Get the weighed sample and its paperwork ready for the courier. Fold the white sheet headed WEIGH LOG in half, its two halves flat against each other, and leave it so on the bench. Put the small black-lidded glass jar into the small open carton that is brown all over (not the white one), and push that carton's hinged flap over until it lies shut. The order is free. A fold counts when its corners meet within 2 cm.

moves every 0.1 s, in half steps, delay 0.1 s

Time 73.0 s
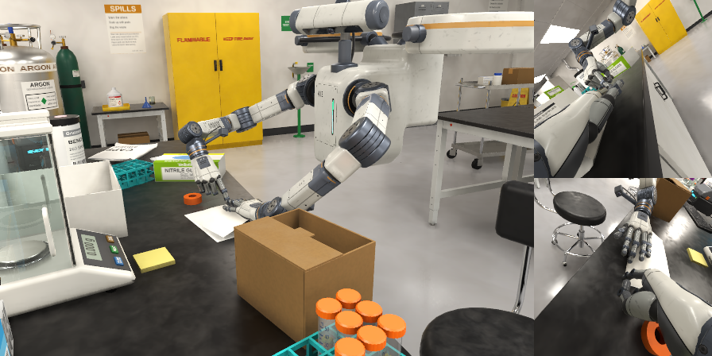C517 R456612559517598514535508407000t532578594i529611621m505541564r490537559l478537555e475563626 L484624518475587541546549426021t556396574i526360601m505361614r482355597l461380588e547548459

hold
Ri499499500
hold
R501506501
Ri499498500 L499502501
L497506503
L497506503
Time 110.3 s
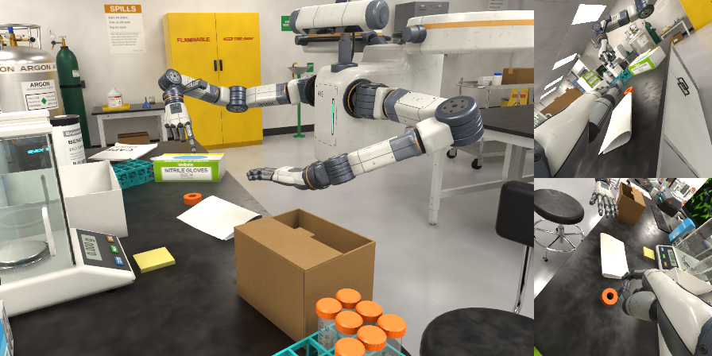C517 R432572573509599508521506402000t532578594i529609622m505541564r490537559l478537555e470545628 L507596500464588529569547445028t556396574i527360601m504346602r482355597l460377585e599539463

R500496500 L520490478
L509496490499498499500
hold
L501500499
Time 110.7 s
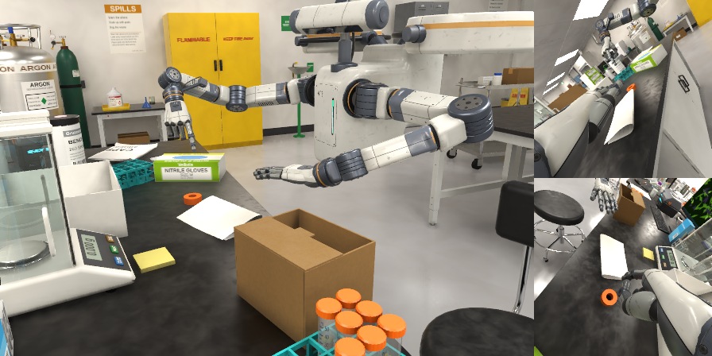C517 R433571573509599508521506402000t532578594i529609622m505541564r490537559l478537555e470544628 L510594497464589528571545446028t556396574i527360601m504346602r482355597l460377585e603539466

hold
hold
Rt500495507i499500500m500499503
Rt498476522i496499501m500499520r500497512l500499502
Rt491442532i494497502m499522551r499507542l501497524
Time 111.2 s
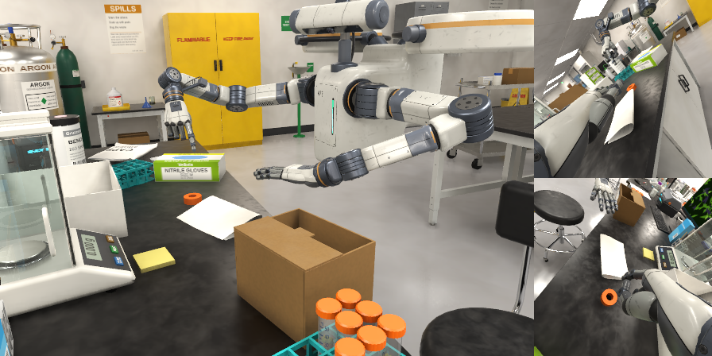C517 R432571573509599508521506402000t532577596i529609622m505540565r490537559l478537555e470544628 L510594497464589528571545446028t556396574i527360601m504346602r482355597l460377585e603539466

Rt488432523i494496502m499554555r495543561l498517548
Rt486439506m499563535r499571545l493556546
Rt490462496m499543509l491566521
Rm500519500r499529500l497544500
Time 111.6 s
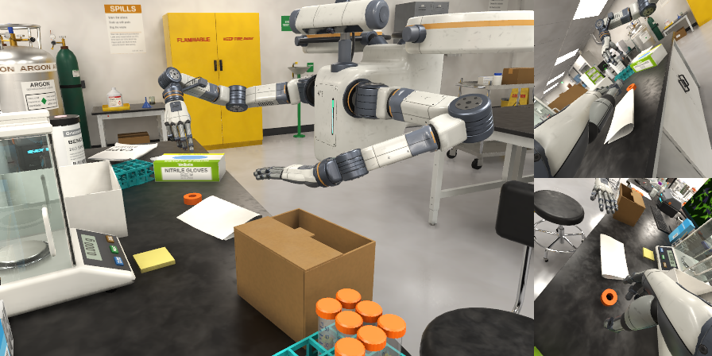C517 R432572573509599508521506402074t521507627i522606624m504587626r489576622l475556605e470544628 L510594497464589528571545446028t556396574i527360601m504346602r482355597l460377585e603539466

Rt498492498r500509498l500519494
Rr500504499l501507497 Li500496495
Rl500504498 Lt507505503i500499500m500502502
Lt521526516i498511510m500510509r501504505l500501501
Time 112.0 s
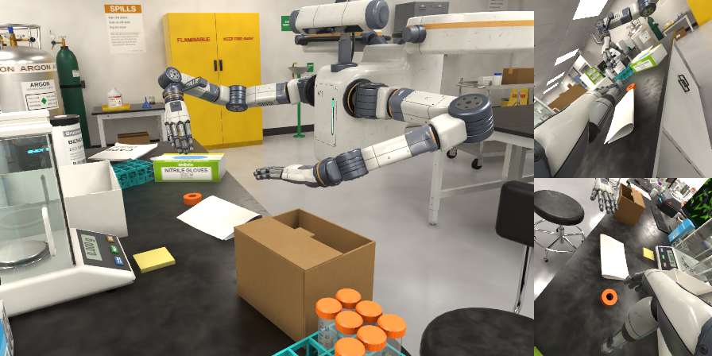C517 R432572573509599508521506402096t515488623i521606624m504606626r487606621l472603603e470544628 L510594497464589528571545446028t556396574i527359600m504346602r482355597l460377585e603539466

Lt518555534i496524519m500524517r502515514l503505506
Lt489580544i495525518m500531516r504522517l507512512
Lt444588533i497523513m500533513r504526516l509514514
Lt443562515l508512510
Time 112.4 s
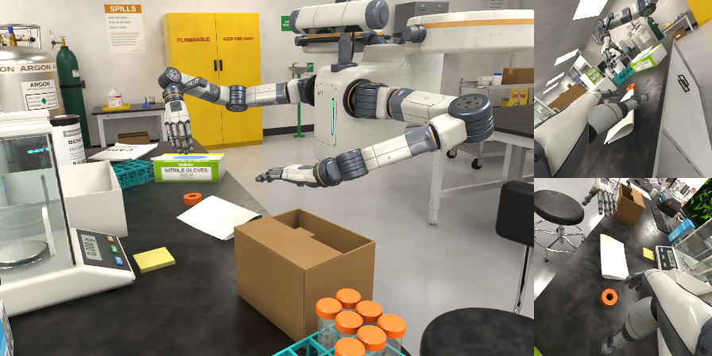C517 R432572573509599508521506402096t515488623i521606624m504606626r487607621l472604602e470544628 L510594497464589528571545446070t566464617i522383619m504376621r485374613l465385594e603539466

Lt467529501i499508503m500512503r501513505
Lt490512497r501508503l502504503
Lt494505498
hold
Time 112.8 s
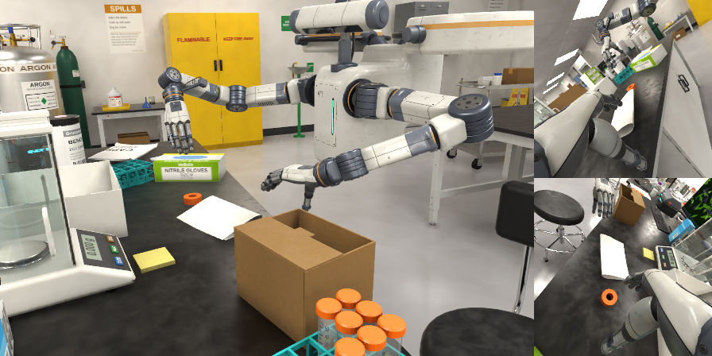C517 R432572573509599508521506402096t515488623i521606624m504606626r487607621l472604602e470544628 L510594497464589528571545446096t520509624i521394624m504393625r487391620l471395602e603539466

hold
Lr500501500
hold
hold
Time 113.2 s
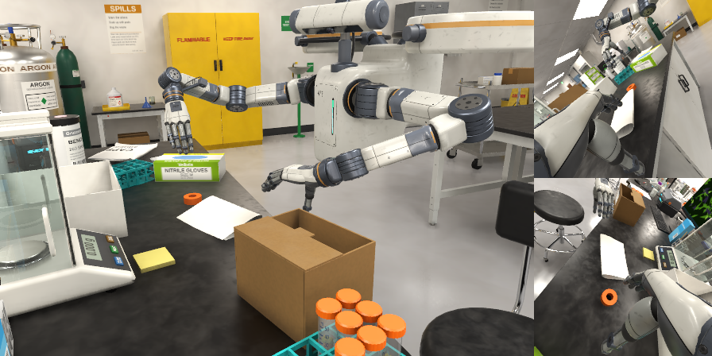C517 R432572573509599508521506402096t515488623i521606624m504606626r487607621l472604602e470544628 L510594497464589528571545446096t515512623i521395624m504393625r488393621l472396602e603539466

hold
hold
hold
hold
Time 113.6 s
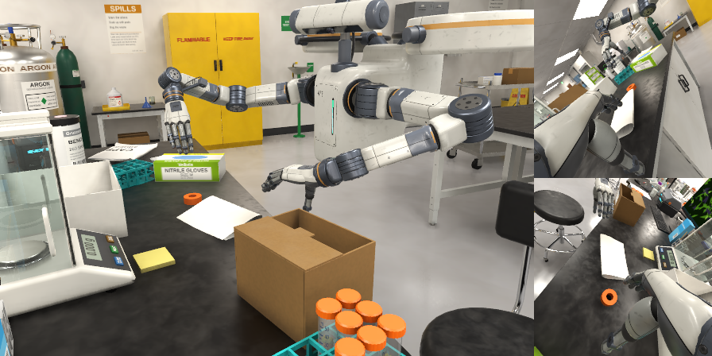C517 R432572573509599508521506402096t515488623i521606624m504606626r487607621l472604602e470544628 L510594497464589528571545446096t515512623i521395624m504393625r488394621l472396602e603539466

hold
hold
hold
hold
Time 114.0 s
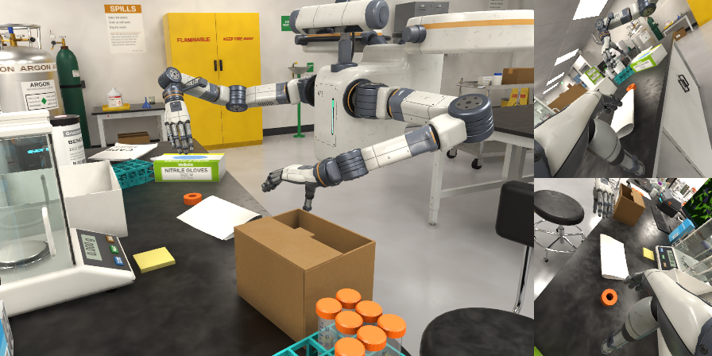C517 R432572573509599508521506402096t515488623i521606624m504606626r487607621l472604602e470544628 L510594497464589528571545446096t515512623i521395624m504393625r488394621l472396602e603539466

done
